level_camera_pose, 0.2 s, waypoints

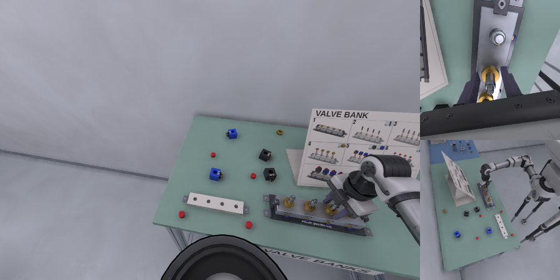R 397 549 221, 0 100 0, 19 0 -98, 40. Base. Camera 613, 0 72 69, 100 0 0
R599637305500600500519500402040 B500500500

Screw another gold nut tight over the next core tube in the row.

R599637305500600500524500403020
